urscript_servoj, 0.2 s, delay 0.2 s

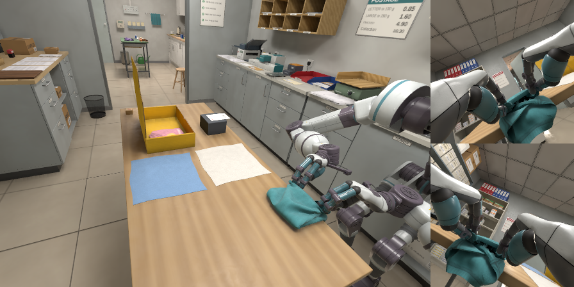R joints 58 50 -45 138 -27 -51 74, 680 -93 40, 79 26 -55, 55 10 83, 0, tips 15 62 147, 29 58 151, 5 71 156. L joints 86 47 -78 137 -32 -71 87, 675 16 40, 80 -23 -55, -55 9 -83, 0, tips 22 -53 151, 29 -69 154, 6 -64 151. Torso joints 287. Base. Camera 1214 284 525, -37 -78 -52, -92 38 7
servoj([1.0058, 0.8673, -0.7783, 2.4089, -0.4756, -0.8882, 1.2955]) # right
rq_move(255) # right
set_thumb([0.015, 0.062, 0.147]) # right
set_index([0.029, 0.058, 0.151]) # right
set_middle([0.005, 0.071, 0.156]) # right
servoj([1.4983, 0.8140, -1.3592, 2.3900, -0.5670, -1.2415, 1.5155]) # left
rq_move(255) # left
set_thumb([0.022, -0.053, 0.151]) # left
set_index([0.029, -0.069, 0.154]) # left
set_middle([0.006, -0.064, 0.151]) # left
set_torso([0.287])
set_base([0.000, 0.000, 0.0000])

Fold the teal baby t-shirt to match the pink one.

servoj([1.0021, 0.8676, -0.7776, 2.4092, -0.4784, -0.8868, 1.2963]) # right
rq_move(242) # right
set_thumb([0.022, 0.043, 0.154]) # right
set_index([0.030, 0.071, 0.154]) # right
set_middle([0.006, 0.072, 0.154]) # right
servoj([1.4949, 0.8138, -1.3603, 2.3906, -0.5713, -1.2423, 1.5159]) # left
rq_move(243) # left
set_thumb([0.021, -0.044, 0.153]) # left
set_index([0.030, -0.071, 0.154]) # left
set_middle([0.006, -0.071, 0.155]) # left
